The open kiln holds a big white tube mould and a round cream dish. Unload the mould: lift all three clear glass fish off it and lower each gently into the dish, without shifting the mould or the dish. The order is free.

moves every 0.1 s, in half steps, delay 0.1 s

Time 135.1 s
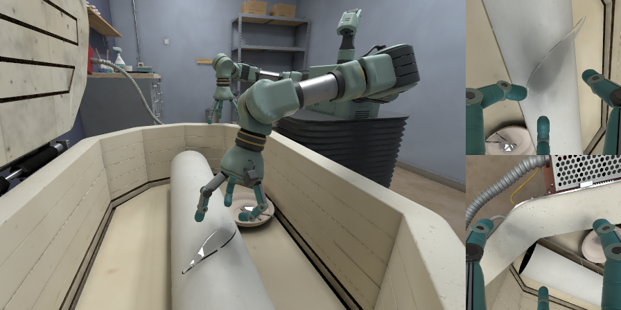C519 R487542509500600500526500404142t500418647i571541647m429541647e511488576 L496568352473596489421471445071t500567647i528484633m473484632e580494374

L499548498500498500500
L498538497
L499530496
L497516492
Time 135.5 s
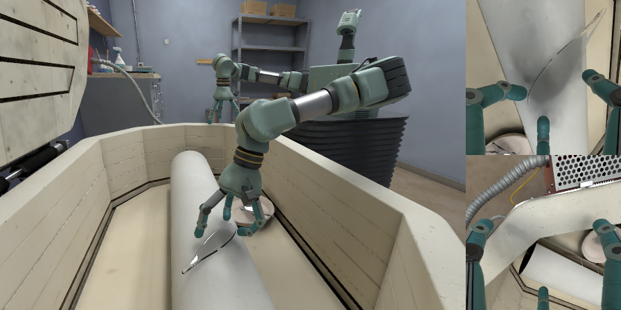C519 R487542509500600500526500404142t500418647i571541647m429541647e511488576 L496576351473596489422472444071t500567647i528484633m473484632e578499375

L497506492
L496498495
hold
hold
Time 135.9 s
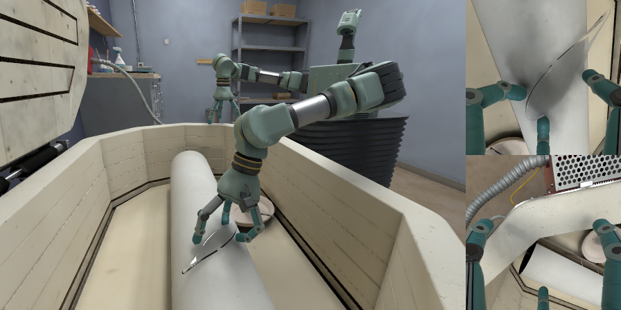C519 R487542509500600500526500404142t500418647i571541647m429541647e511488576 L495577350473596489422471444071t500567647i528484633m473484632e577500375

hold
Lt500487500i496502500m504502501
Lt500484500
Lt500486500m504503500
Lt500495500i499500500m502501500
Lt500502500i495503497m504502497
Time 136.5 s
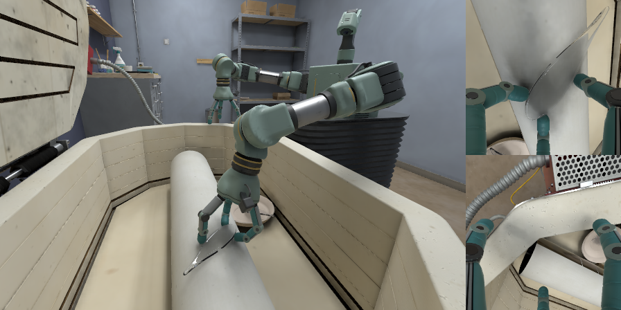C519 R487542509500600500526500404142t500418647i571541647m429541647e511488576 L495577350473596488422471444058t500553647i526485633m475486633e576501375

Lt500497500i491505495m509504495
Lt500492499i488507493m511506493
Li489506495m510505495
Lm509503496
